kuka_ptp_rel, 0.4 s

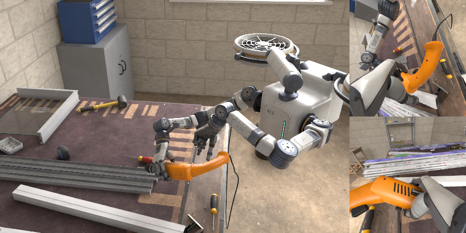R joints 48 35 -22 72 83 -75 3, 546 -149 155, -19 61 -77, 94 33 3, 52, tips 5 15 124, 21 82 126, 5 81 125, -12 81 122, -28 88 108. L joints 95 10 -72 90 82 -85 -37, 448 -69 258, 50 23 -83, 22 90 38, 55, tips 15 1 124, 15 -94 125, 6 -44 74, -10 -40 66, -22 -39 60. Torso joints 558. Camera 1176 776 1122, -49 -70 -52, -81 58 -2

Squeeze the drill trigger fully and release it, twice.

R: PTP_REL {A1 -11.52, A2 11.37, A3 6.50, A4 12.03, A5 -0.81, A6 4.01, A7 10.78}
R: GRIP(36.7)
R: SET_little({little_x 1.2, little_y 0.8, little_z -0.5})
L: PTP_REL {A1 1.44, A2 13.66, A3 4.85, A4 9.56, A5 6.76, A6 -4.45, A7 -3.02}
L: GRIP(54.5)
SET_torso({t1 4.8})
